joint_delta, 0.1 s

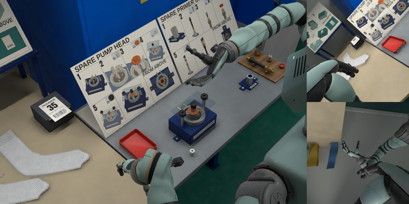R joints 119 56 -75 117 -2 1 -6, 394 128 445, 51 78 36, -61 63 -49, 81, tips 13 -10 103, 20 89 104, 5 90 105. L joints -33 85 75 129 127 -103 61, 325 414 243, 0 0 -100, -100 0 0, 81, tips 13 10 103, 20 -89 104, 5 -90 105. Torso joints 227. Base. Camera -151 780 1160, 51 -48 -71, -70 -71 -3

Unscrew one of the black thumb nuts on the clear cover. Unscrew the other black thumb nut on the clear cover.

R454517523515726288719500t500500500i500500500m500500500 B500500500
